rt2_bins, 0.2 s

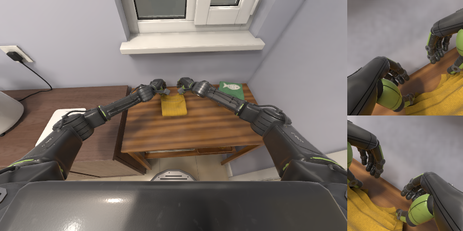R 646 -40 40, 26 30 -92, 91 25 33, 29, tips 15 25 125, 21 69 125, 4 69 125, -13 70 121, -28 71 109. L 635 62 42, 31 -27 -91, -94 8 -34, 29, tips 15 -25 124, 21 -69 125, 4 -69 125, -12 -69 121, -28 -71 110. Base. Head 0 57. Camera 94 0 597, 54 0 -84, 0 -100 0

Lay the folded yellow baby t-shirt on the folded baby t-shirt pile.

0 132 128 129 128 126 128 176 128 128 128 128 128 128 128 128 128 128 128 128 128 128 128 133 128 129 128 126 128 176 128 128 128 128 128 128 128 128 128 128 127 128 128 127 128 128 128 128 128 128
